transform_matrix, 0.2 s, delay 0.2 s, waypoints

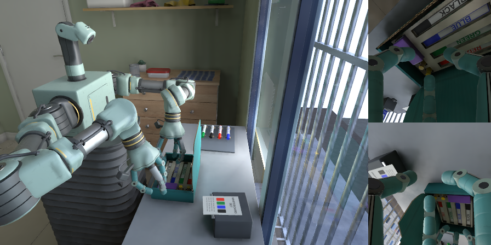R 408 -302 159, 34 0 -94, -66 71 -24, 39, tips 0 -28 146, 24 14 146, -24 14 146. L 403 -78 105, -1 -21 -98, 11 97 -21, 46, tips 0 30 147, 27 -16 146, -27 -16 146. Base. Camera 573 -820 626, -14 89 -44, 99 15 -2
right matrix: -0.665 -0.662 0.344 0.408 -0.706 0.709 0.000 -0.302 -0.244 -0.243 -0.939 0.159; gripper: 0.039; thumb: 0.000 -0.028 0.146; index: 0.024 0.014 0.146; middle: -0.024 0.014 0.146
left matrix: -0.994 0.109 -0.009 0.403 0.109 0.972 -0.207 -0.078 -0.014 -0.206 -0.978 0.105; gripper: 0.046; thumb: 0.000 0.030 0.147; index: 0.027 -0.016 0.146; middle: -0.027 -0.016 0.146
base: 0.000 0.000 0.000

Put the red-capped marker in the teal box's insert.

right matrix: -0.666 -0.662 0.344 0.408 -0.705 0.709 0.000 -0.303 -0.244 -0.243 -0.939 0.158; gripper: 0.040
left matrix: -0.897 0.439 -0.043 0.406 0.440 0.884 -0.156 0.029 -0.031 -0.159 -0.987 0.104; gripper: 0.032; thumb: 0.000 0.022 0.145; index: 0.018 -0.011 0.144; middle: -0.019 -0.011 0.144
